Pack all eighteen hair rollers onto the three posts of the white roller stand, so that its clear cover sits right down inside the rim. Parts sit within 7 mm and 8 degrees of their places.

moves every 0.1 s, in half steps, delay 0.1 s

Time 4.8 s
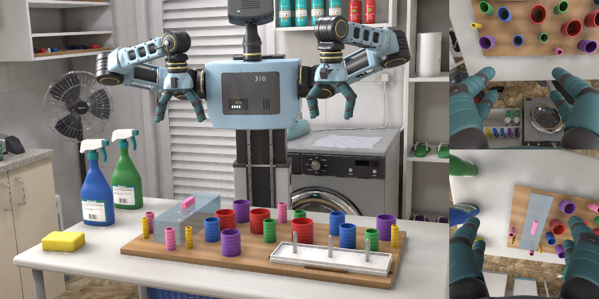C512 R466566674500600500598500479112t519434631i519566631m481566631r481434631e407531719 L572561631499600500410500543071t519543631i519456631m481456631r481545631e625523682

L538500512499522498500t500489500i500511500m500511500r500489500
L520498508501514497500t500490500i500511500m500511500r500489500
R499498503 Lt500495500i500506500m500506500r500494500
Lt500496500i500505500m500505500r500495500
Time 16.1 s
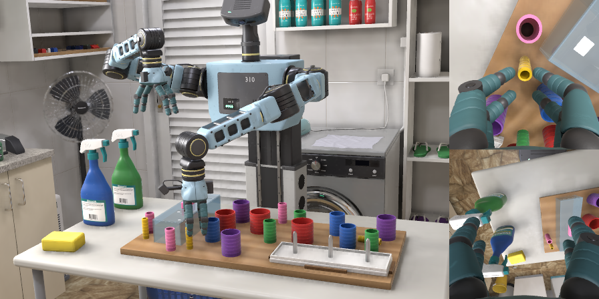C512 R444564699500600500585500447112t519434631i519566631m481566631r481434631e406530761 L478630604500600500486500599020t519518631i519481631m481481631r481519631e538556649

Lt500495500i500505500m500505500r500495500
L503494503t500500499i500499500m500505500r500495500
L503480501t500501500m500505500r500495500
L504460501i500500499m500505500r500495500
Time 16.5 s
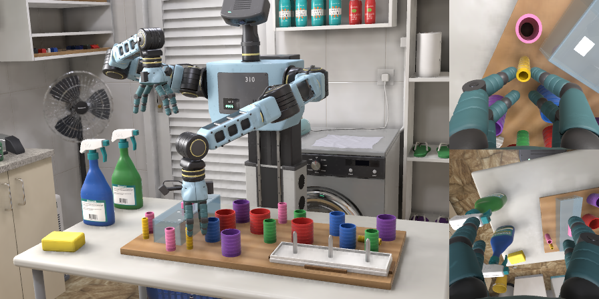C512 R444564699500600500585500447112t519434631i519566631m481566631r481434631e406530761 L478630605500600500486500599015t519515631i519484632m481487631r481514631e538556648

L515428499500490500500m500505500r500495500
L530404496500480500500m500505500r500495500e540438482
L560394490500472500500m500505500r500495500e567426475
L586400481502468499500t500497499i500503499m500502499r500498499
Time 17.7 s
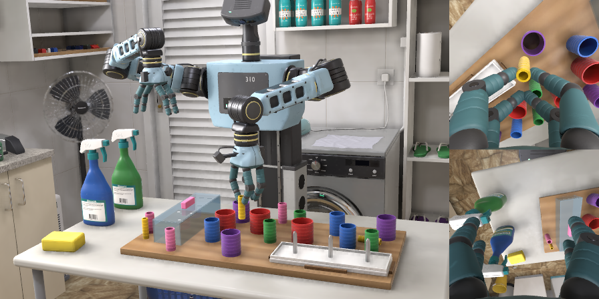C512 R444564699500600500585500447112t519434631i519566631m481566631r481434631e406530761 L515606593499600500449500586012t519513630i519485631m481495630r481506630e574539641

L645500461499466498500e575500514
L643500461499466498500
L643500461499466498500
L639504463499466498500
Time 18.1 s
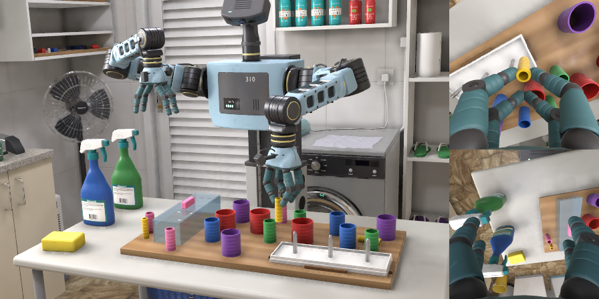C512 R444564699500600500585500447112t519434631i519566631m481566631r481434631e406530761 L536606586499600500434500575012t519513631i519485631m481495630r481506630e587539643

L628510467499466498500
L609514471499466498500
L578518480500470500500
L549518488500474500500
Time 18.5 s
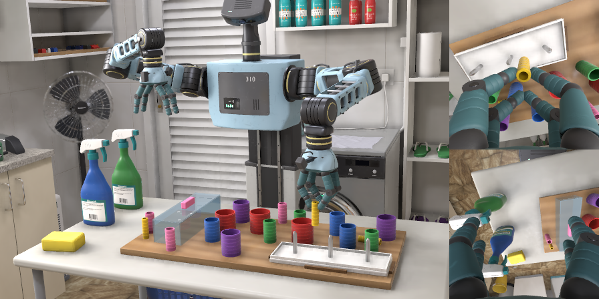C512 R444564699500600500585500447112t519434631i519566631m481566631r481434631e406530761 L556608580500600500422500562012t519513631i519485631m481495630r481506630e595541645

L526514495
hold
L505502502499496498500
hold
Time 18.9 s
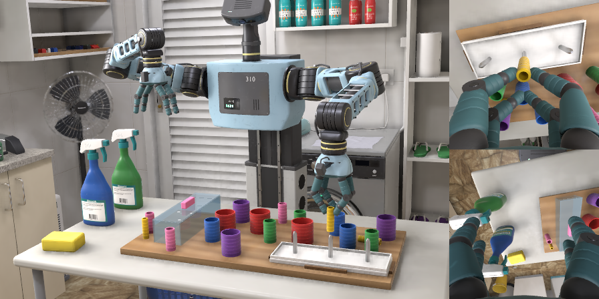C512 R444564698500600500585500447112t519434631i519566631m481566631r481434631e406530761 L562610578500600500415499553012t519513631i519485631m481495630r481506630e597542646

hold
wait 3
L497498503
L495498504
hold
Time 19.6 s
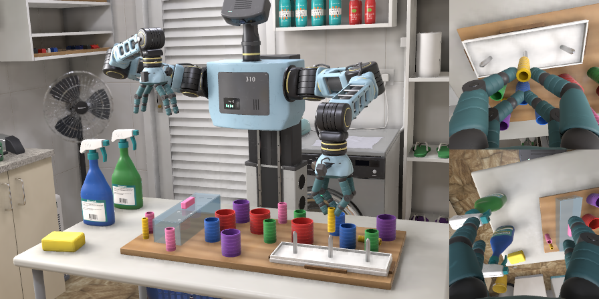C512 R444564698500600500585500447112t519434631i519566631m481566631r481434631e406530761 L563610578500600500415500553012t519513631i519485631m481495630r481506630e597542646

hold
hold
hold
L499504504497500499500
L500510506
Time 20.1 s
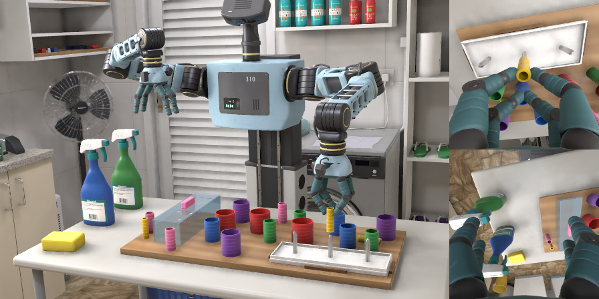C512 R444564698500600500585500447112t519434631i519566631m481566631r481434631e406530761 L562610578500600500415500553012t519513631i519485631m481495630r481506630e596542645

L500518506
L500526506
L499540504
L499552504
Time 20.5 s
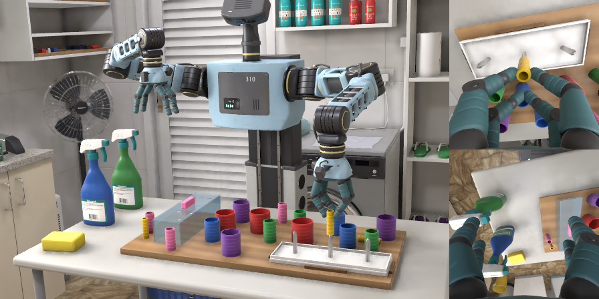C512 R444564699500600500585500447112t519434631i519566631m481566631r481434631e406530761 L562613578501600499415501553012t519513631i519485631m481495630r481506630e597543646

L499562503
L501564502
L501554502
L501540504
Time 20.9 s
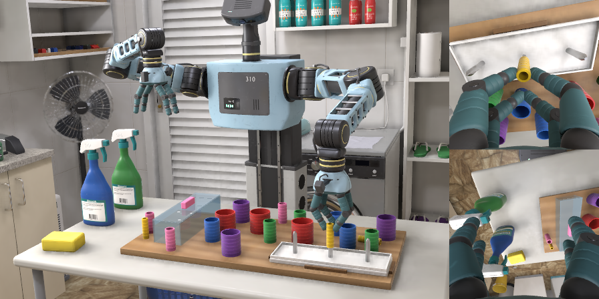C512 R444564698500600500585500447112t519434631i519566631m481566631r481434631e406530761 L562622578501600499415501553012t519513631i519485631m481495630r481506630e595546645

L499524504
hold
hold
hold
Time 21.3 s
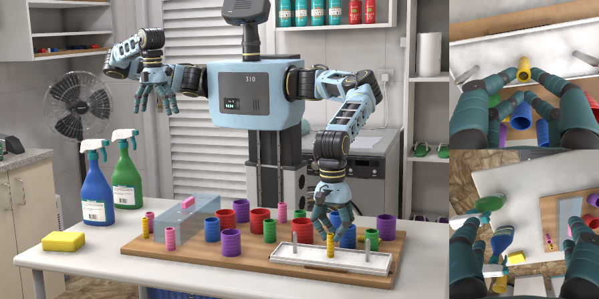C512 R444564698500600500585500447112t519434631i519566631m481566631r481434631e406530761 L562627578501600499415501553012t519513631i519485631m481495630r481506630e594548644

L501498502t500493498i500513495m500511495r500489495
L501494502t500498499i500504498m500504498r500496498
L501484502t500501500i500499500m500499500r500501500
L499472503t500503500i500497500m500497500r500503500
L499454503t500505500i500495500m500495500r500505500e503480503
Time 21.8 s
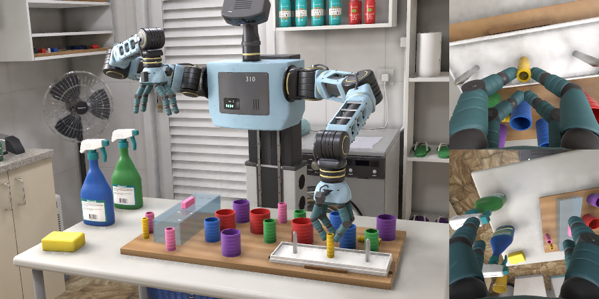C512 R444564698500600500585500447112t519434631i519566631m481566631r481434631e406530761 L562627578501600499415501553014t519515631i519484631m481494630r481507630e595548644

L497438510t500509500i500491500m500487500r500513500e511472507
L486438541500496500500t500506500i500494500m500487500e531468515
L474448577500492500500t500502500i500499500
L461466609500490500500m500495500r500505500
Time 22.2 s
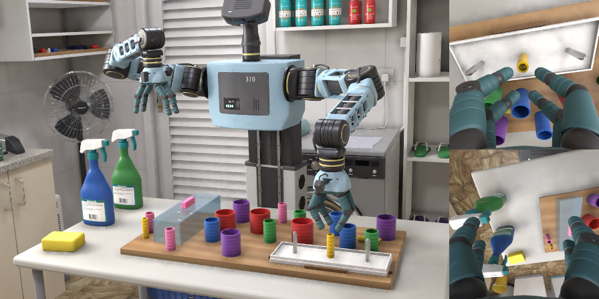C512 R444564698500600500585500447112t519434631i519566631m481566631r481434631e406530761 L562619579501600499415501552029t519522631i519477631m481484631r481516631e597545645

L455480628500488500500
L451490635503488501500
L451494640503486501500
L449496640503486501500
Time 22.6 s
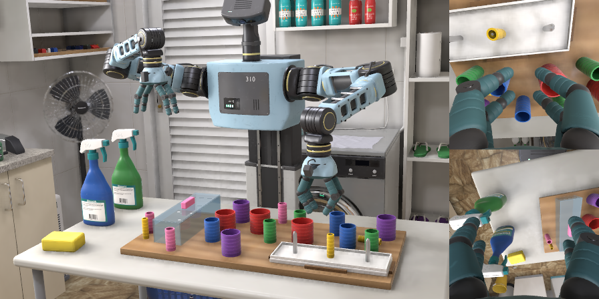C512 R444563699500600500585500447112t519434631i519566631m481566631r481434631e406530761 L556615596501600498412502548027t519522631i519479631m481479631r481521631e608543651

L449498640503486501500
L449500640503488501500
L449500640503488501500
L449504640503486501500
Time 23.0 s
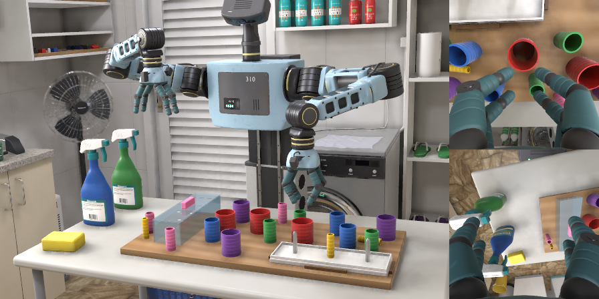C512 R444564699500600500585500447112t519434631i519566631m481566631r481434631e406530761 L549615617501600498409501541026t519521631i519479631m481479631r481521631e614544655

L450510638503486501500
L455524628504486501500
L462536610504488501500
L474542579504488501500
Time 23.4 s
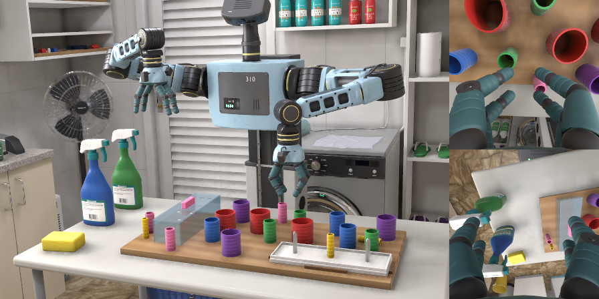C512 R444564699500600500585500447112t519434631i519566631m481566631r481434631e406530761 L542616637500600498406501535026t519521631i519479631m481479631r481521631e614545656

L483542550503490501500
L492530526
hold
L500506506
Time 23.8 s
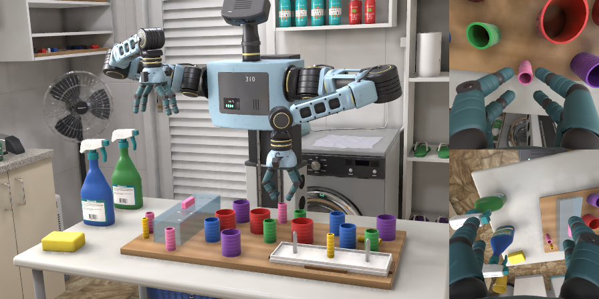C512 R444564699500600500585500447112t519434631i519566631m481566631r481434631e406530761 L538622647501600500404501530026t519521631i519479631m481479631r481521631e611546653

hold
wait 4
L502500499
hold
hold
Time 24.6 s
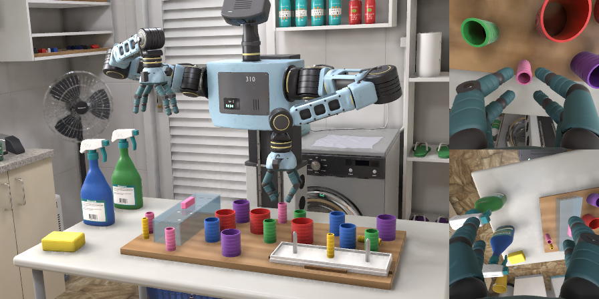C512 R444564699500600500585500447112t519434631i519566631m481566631r481434631e406530761 L538623648500600500404500529026t519521631i519479631m481479631r481521631e611546653

hold
hold
L501500502t500496500i500504500m500504500r500496500
L501504502
L501516502t500496500i500504500
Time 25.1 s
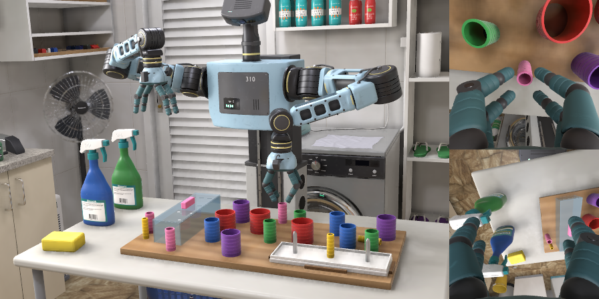C512 R444564699500600500585500447112t519434631i519566631m481566631r481434631e406530761 L538623647500600500404500529023t519520631i519480631m481480631r481520631e611546653

L501530502t500496500i500504500m500504500r500496500
L501536502t500496500i500504500m500504500r500496500
L499534503t500496500i500504500
L499524503t500496500i500504500m500504500r500496500
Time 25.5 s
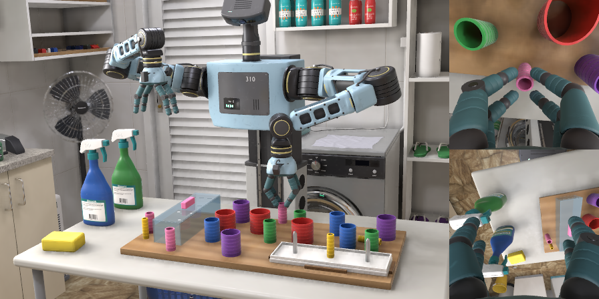C512 R444564699500600500585500447112t519434631i519566631m481566631r481434631e406530761 L538628647500600500404500529014t519515631i519485631m481485631r481515631e610547653

Lt500496500i500504500m500504500r500496500
Lt500496500i500504500
Lt500496500i500504500m500504500r500496500
Lt500496500i500504500m500504500r500496500
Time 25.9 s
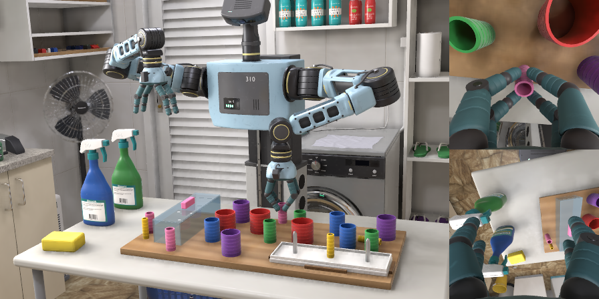C512 R444564699500600500585500447112t519434631i519566631m481566631r481434631e406530761 L538630647500600500404500529004t519510631i519489631m481489631r481512631e609548652

L501494502t500496500i500504500r500496500
L503480501t500496500i500499500m500504500r500496500
L502460499m500504500r500496500
L505432490500496500500t500499500i500501500m500501500r500499500
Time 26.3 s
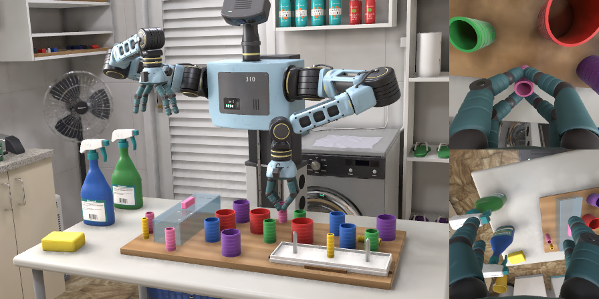C512 R444564699500600500585500447112t519434631i519566631m481566631r481434631e406530761 L538629647500600500404500529000t519506631i519491631m481492631r481508631e610547652

L509408476500494500500t500495498i500509497m500507497r500494497
L517398450500490500500t500492496i500515494m500513494r500488494
L525402424500490500500t500489495i500518492m500516492r500484492
L533420400500488500500
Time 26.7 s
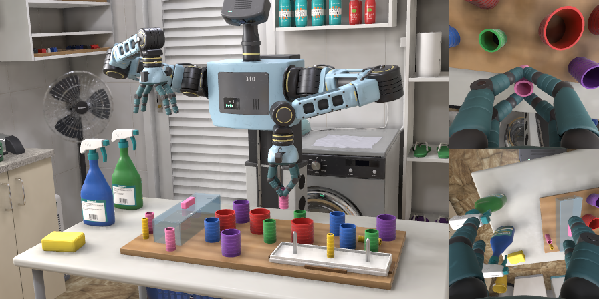C512 R444564699500600500585500447112t519434631i519566631m481566631r481434631e406530761 L540616643500600500403500526000t519505631i519493631m481494631r481506630e613546655

L539442381500488500500t500490495r500486493
L544464369500488500500
L546480364499490498500
L545490362499490498500
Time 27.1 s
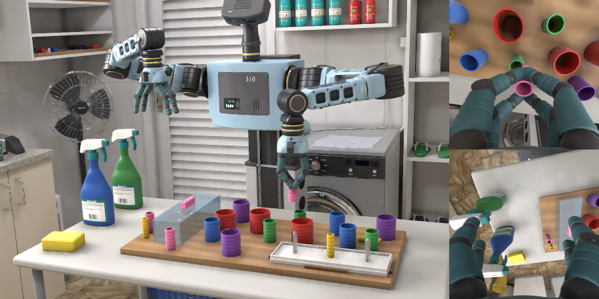C512 R444564699500600500585500447112t519434631i519566631m481566631r481434631e406530761 L545607625499600501402499520000t519505631i519494631m481494631r481505630e615545656

L545496362497488499500
L545498362497488499500
L547500361497488499500
L547502361497488499500
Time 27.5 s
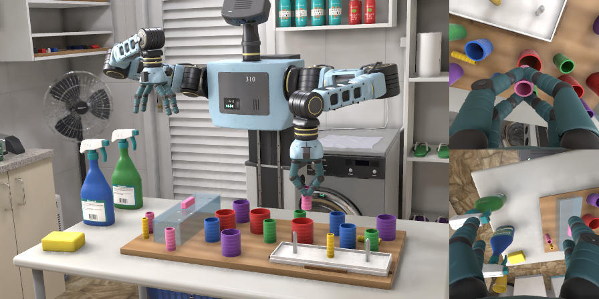C512 R444564699500600500585500447112t519434631i519566631m481566631r481434631e406530761 L551606603500600501401500514000t519505631i519494631m481494631r481505630e610544653

L545504362496488499500
L540510376496488499500
L535514393496490499500
L525518424496490499500
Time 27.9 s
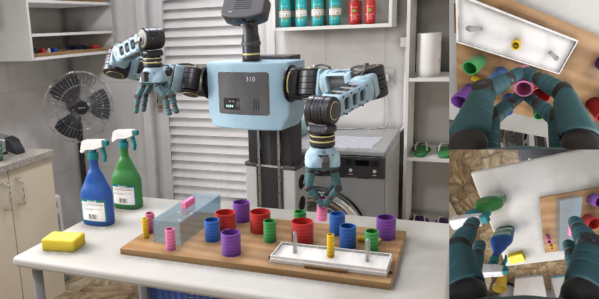C512 R444564698500600500585500447112t519434631i519566631m481566631r481434631e406530761 L557607582499600502400499508000t519505631i519494631m481494631r481505630e600543647

L517518450
L509514476
hold
L501502497497498499500
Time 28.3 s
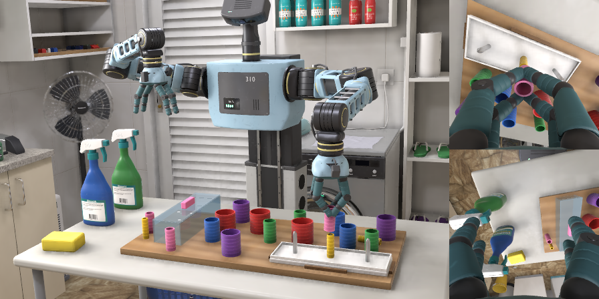C512 R444564698500600500585500447112t519434631i519566631m481566631r481434631e406530761 L560610574499600501400499504000t519505631i519494631m481494631r481505630e592545644

hold
hold
hold
L499506504496500495500
L499512504496500493500
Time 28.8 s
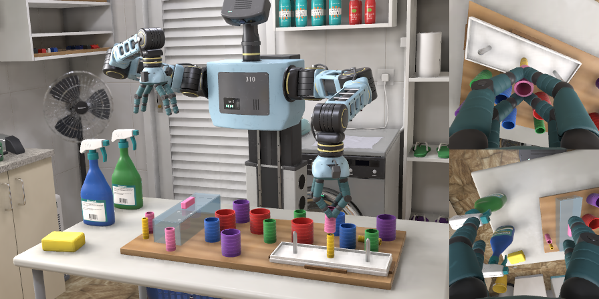C512 R444564698500600500585500447112t519434631i519566631m481566631r481434631e406530761 L560610573500600500400500503000t519505631i519494631m481494631r481505630e591546643

L500520506
L499526504498500494500
L499538504
L499550503
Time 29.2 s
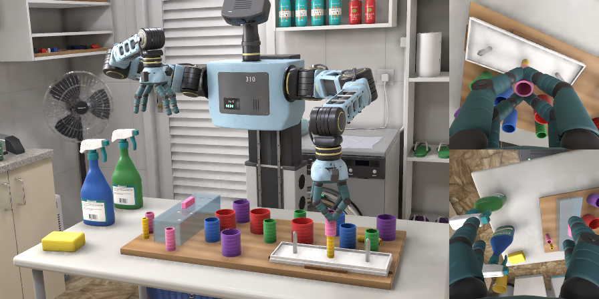C512 R444564699500600500585500447112t519434631i519566631m481566631r481434631e406530761 L560613574503600498400503503000t519505631i519494631m481494631r481505630e591546643

L499560503500500500500e483520493
L499564503e482522496
L501556502e482520496
L501542504
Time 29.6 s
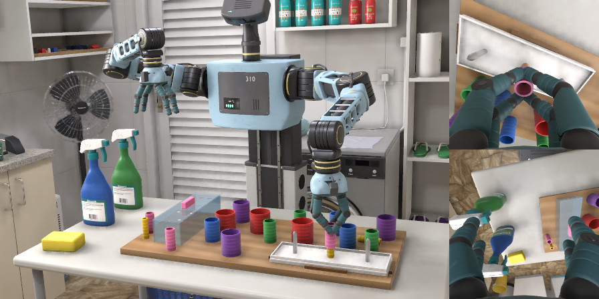C512 R444563698500600500585500447112t519434631i519566631m481566631r481434631e406529761 L560622574504600499400504503000t519505631i519494631m481494631r481505630e589549643

L501524504
hold
hold
hold
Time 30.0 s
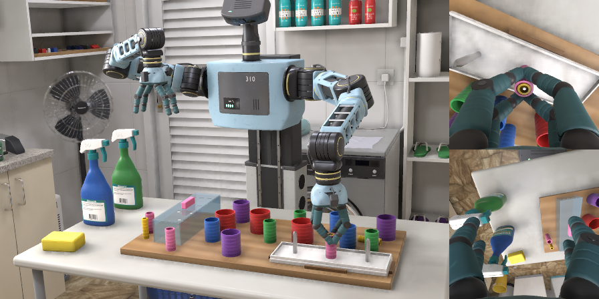C512 R444564698500600500585500447112t519434631i519566631m481566631r481434631e406530761 L560627574504600499400504503000t519505631i519494631m481494631r481505630e588551642

hold
Li500515492
Lt500497497i500507495m500506495r500494496
Lt500511500i500492499m500491499r500509500
Lt500517501i500481501m500481501r500520501
Lt500519501i500481501m500481501r500520501
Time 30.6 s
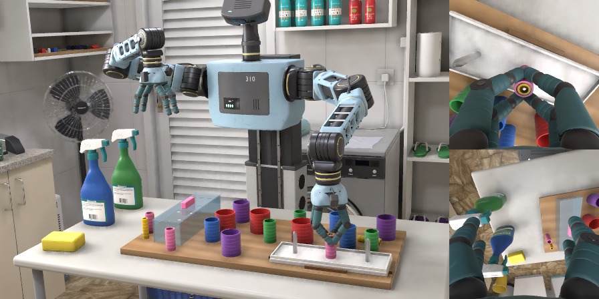C512 R444564699500600500585500447112t519434631i519566631m481566631r481434631e406530761 L560627574504600498400504503000t519507630i519493630m481493630r481506629e588551642

Li500485501m500485501r500515501
Lm500493500
Li500497500
L499496503
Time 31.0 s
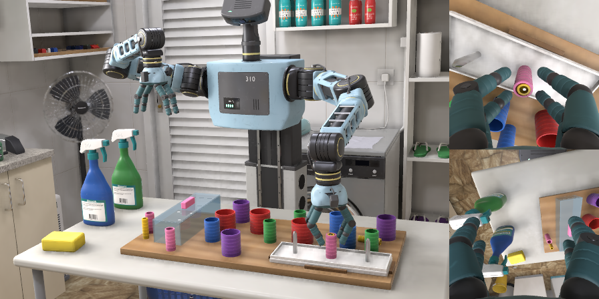C512 R444564699500600500585500447112t519434631i519566631m481566631r481434631e406530761 L560627574504600498400504503034t519525631i519475631m481474631r481525631e588551642

L499486503
L499470503
L501450502
L499434511
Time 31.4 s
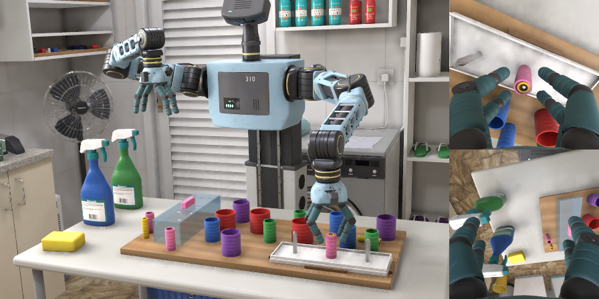C512 R444564698500600500585500447112t519434631i519566631m481566631r481434631e406530761 L560625574503600498400503503036t519526631i519474631m481474631r481526631e588551642

L492436545500494500500
L481448587501490502500
L473466624501486502500
L469480644501484504500
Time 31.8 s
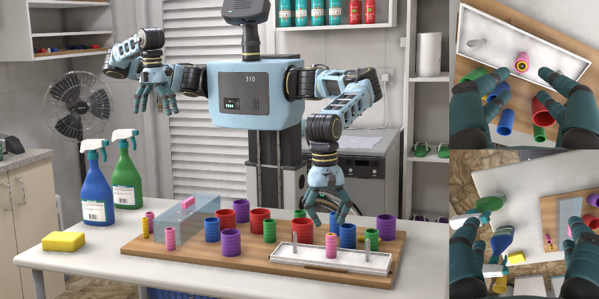C512 R444564698500600500585500447112t519434631i519566631m481566631r481434631e406530761 L558616580503600498400503500036t519526631i519474631m481474631r481526631e595546645

L466490653503482503500
L464496654503482503500
L464504654503482503500
L465510651503482503500
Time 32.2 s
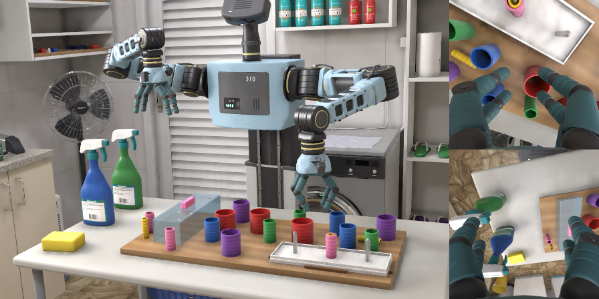C512 R444563699500600500585500447112t519434631i519566631m481566631r481434631e406530761 L554615602502600498400502491036t519526631i519474631m481474631r481526631e609545652

L468524640503482503500
L472536622503482503500
L480544589505484502500
L488542557505486502500
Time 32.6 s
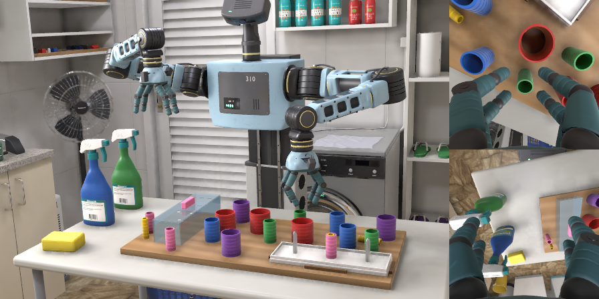C512 R444563699500600500585500447112t519434631i519566631m481566631r481434631e406530761 L550618623501600498402501482036t519526631i519474631m481474631r481526631e616547657

L495532529
hold
hold
hold
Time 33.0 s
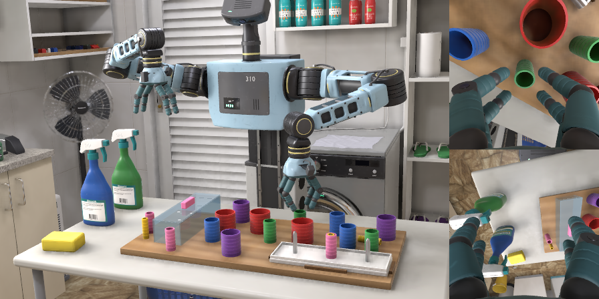C512 R444564698500600500585500447112t519434631i519566631m481566631r481434631e406530761 L549623628500600500403500477036t519526631i519474631m481474631r481526631e616549657

hold
hold
L499514503t500495500i500505500m500504500r500495500
L497528503
Re501500497 L497538503t500495500m500504500e488498489
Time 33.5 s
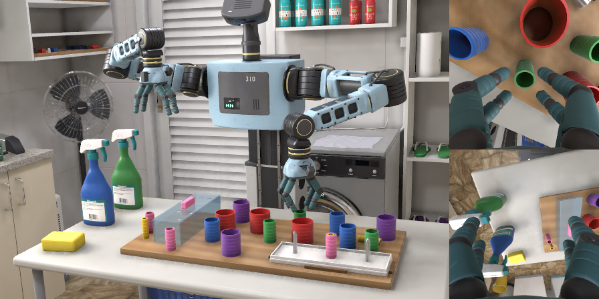C512 R444564699500600500585500447112t519434631i519566631m481566631r481434631e406530761 L549624628500600500403500477032t519523631i519475631m481475631r481525631e616549657

L499536503t500495500i500505500m500504500r500495500
L501524502t500495500i500505500m500504500r500495500
Lt500495500m500504500
Lt500495500i500505500m500504500r500495500
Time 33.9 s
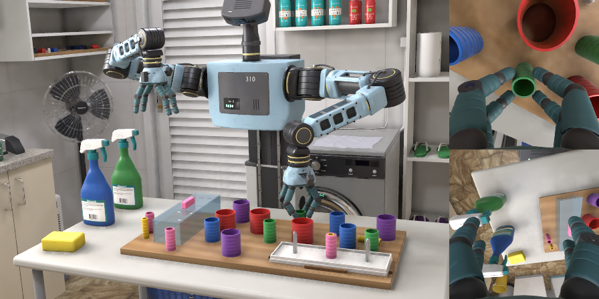C512 R444564698500600500585500447112t519434631i519566631m481566631r481434631e406530761 L548630628500600500403500477020t519517631i519481631m481480631r481519631e615549656

Lt500495500i500505500m500504500r500495500
Lt500495500m500504500
L499494503t500495500i500505500m500504500r500495500
L499480503t500499500i500502500m500501500r500498500
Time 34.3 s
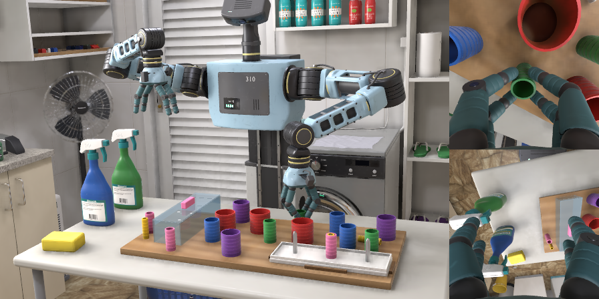C512 R444564699500600500585500447112t519434631i519566631m481566631r481434631e406530761 L548630628500600500403500477011t519512631i519485631m481483631r481515631e615549656

L501458502t499496498i500508497m500507497r500492497
L501426497500496500500t499492496i500514494m500514495r500487494
L504398488500490500500t500490495i500516492m500516493r500484492
L510388461500486500500i500514494r500485493
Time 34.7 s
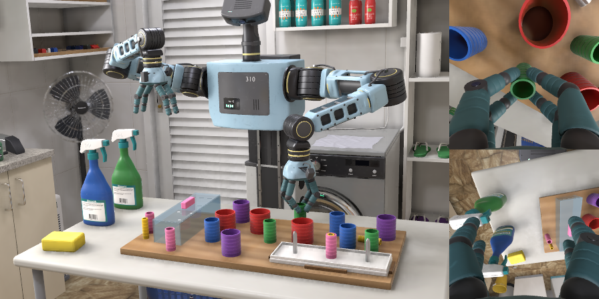C512 R444564698500600500585500447112t519434631i519566631m481566631r481434631e406530761 L548623627500600500403500477006t519510630i519488630m481485631r481513631e616548657

L516392431500486500500
L526420396500486500500i500513494
L530450371500486500500
L533476357500486500500e451478462
